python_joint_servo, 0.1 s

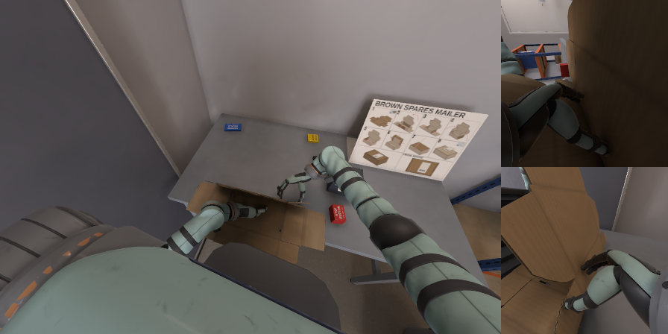R joints 52 8 -41 43 127 -113 -14, 391 -1 74, -63 -6 -77, -8 100 -2, 59, tips 13 4 105, 18 74 106, 4 76 105. L joints -17 17 -22 113 49 -43 -81, 338 131 12, 71 5 -70, -12 99 -4, 81, tips 11 10 102, 18 -90 104, 3 -90 105. Torso joints 354. Base. Head 22 52. Camera 77 30 656, 55 23 -80, 37 -93 -1
right.servo_j([0.913, 0.142, -0.719, 0.751, 2.215, -1.974, -0.247])
right.gripper.move(0.059)
right.move_thumb(0.013, 0.004, 0.105)
right.move_index(0.018, 0.074, 0.106)
right.move_middle(0.004, 0.076, 0.105)
left.servo_j([-0.299, 0.303, -0.379, 1.979, 0.853, -0.747, -1.407])
left.gripper.move(0.081)
left.move_thumb(0.011, 0.010, 0.102)
left.move_index(0.018, -0.090, 0.104)
left.move_middle(0.003, -0.090, 0.105)
torso.move(0.354)
base.move(0.000, 0.000, 0.000)
head.move(0.378, 0.903)

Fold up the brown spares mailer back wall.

right.servo_j([0.890, 0.150, -0.725, 0.793, 2.189, -1.956, -0.251])
right.gripper.move(0.060)
right.move_thumb(0.013, 0.002, 0.105)
right.move_index(0.018, 0.075, 0.106)
left.servo_j([-0.292, 0.306, -0.383, 1.964, 0.860, -0.743, -1.411])
left.gripper.move(0.072)
left.move_thumb(0.017, 0.004, 0.104)
left.move_index(0.022, -0.090, 0.104)
